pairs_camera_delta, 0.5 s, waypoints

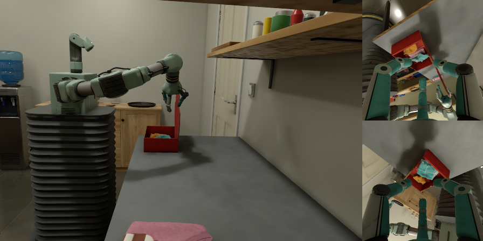R -46 -76 1227, -4 73 68, -97 14 -21, 52, tips 0 -34 147, 30 17 146, -30 17 147. L -64 -163 1659, 5 94 -35, 99 1 15, 52, tips 0 34 146, 29 -17 147, -30 -17 146. Base. Camera 443, 4 -98 -20

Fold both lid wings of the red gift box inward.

R: position x=+42 y=+11 z=-1 rotation rx=+3.1 ry=+6.1 rz=+9.9 thumb thumb_x=+0 thumb_y=+0 thumb_z=+0 index index_x=+0 index_y=+0 index_z=+0 middle middle_x=+0 middle_y=+0 middle_z=+0 | L: position x=+21 y=+8 z=-4 rotation rx=-2.6 ry=+3.3 rz=+0.4 grip=-1 thumb thumb_x=+0 thumb_y=+0 thumb_z=+0 index index_x=+0 index_y=-1 index_z=+0 middle middle_x=+0 middle_y=+0 middle_z=+0 | base forward=+0 left=+0 turn_left=+0.0
